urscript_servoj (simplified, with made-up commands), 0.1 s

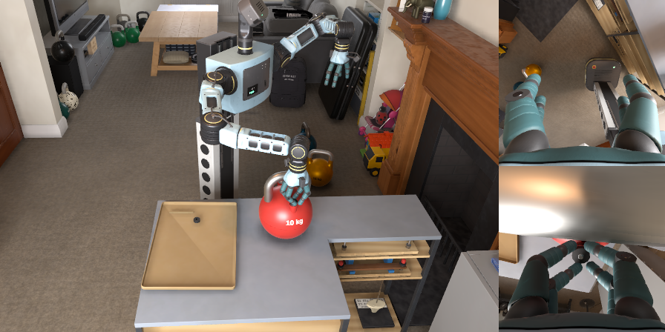R joints 77 54 -81 80 -97 87 148, 538 -341 203, 0 0 -100, 54 84 0, 9, tips 19 -14 131, 19 11 130, -19 14 131, -19 -7 128. L joints 151 67 -125 120 120 -99 138, 366 273 425, 0 0 -100, 0 -100 0, 112, tips 19 66 131, 19 -66 131, -19 -66 131, -19 66 131. Torso joints 691. Base. Camera 1111 -1416 1158, -49 67 -56, 80 60 2
right: servoj([1.3425, 0.9508, -1.4091, 1.3899, -1.6973, 1.5183, 2.5747])
right: rq_move(234)
right: set_thumb([0.019, -0.014, 0.131])
right: set_index([0.019, 0.011, 0.130])
right: set_middle([-0.019, 0.014, 0.131])
right: set_ring([-0.019, -0.007, 0.128])
left: servoj([2.6320, 1.1631, -2.1790, 2.0891, 2.0885, -1.7286, 2.4140])
left: rq_move(0)
left: set_thumb([0.019, 0.066, 0.131])
left: set_index([0.019, -0.066, 0.131])
left: set_middle([-0.019, -0.066, 0.131])
left: set_ring([-0.019, 0.066, 0.131])
set_torso([0.691])
set_base([0.000, 0.000, 0.0000])

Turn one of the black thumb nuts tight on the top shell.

right: servoj([1.3433, 0.9563, -1.4165, 1.3971, -1.6943, 1.5124, 1.9927])
right: rq_move(213)
right: set_thumb([0.019, -0.015, 0.131])
right: set_index([0.019, 0.018, 0.132])
right: set_middle([-0.019, 0.015, 0.131])
right: set_ring([-0.019, -0.023, 0.133])
left: servoj([2.6343, 1.1653, -2.1782, 2.0910, 2.0893, -1.7307, 2.4150])
